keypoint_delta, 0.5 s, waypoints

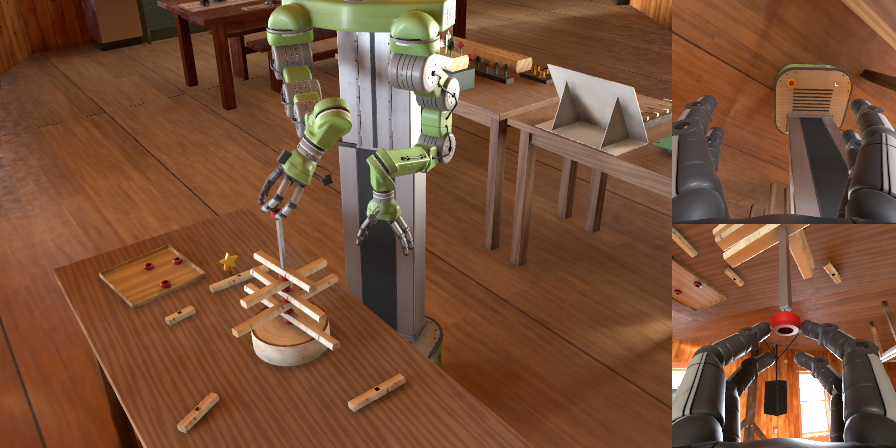R -192 737 1433, -62 77 -18, 27 0 -96, 27, tips 18 -19 147, 18 23 147, -18 19 146, -18 -19 147. L 85 1041 1754, 0 100 0, -89 0 46, 126, tips 18 74 147, 18 -74 147, -18 -74 147, -18 74 147. Base. Camera 1131, -3 48 88, 100 6 0

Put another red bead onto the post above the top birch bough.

R500551500501499495499499504t500501500i500498500m500500500r500501499 L500500500 B500500500
